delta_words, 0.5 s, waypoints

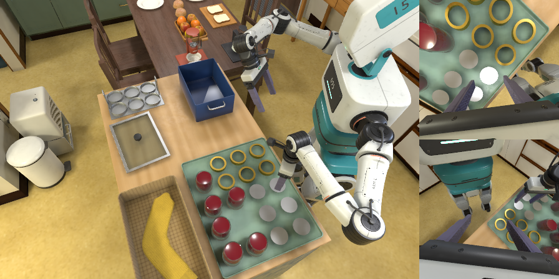R 238 812 765, 45 85 -27, -51 0 -86, 104. L 294 982 498, 0 100 0, 39 0 92, 84. Base. Camera 1068, 0 82 57, 100 0 0

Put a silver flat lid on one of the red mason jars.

R left 72 down 44 away 20 tipnear 23 cw 26 tipright 23 L down 25 tipaway 0 B500500500
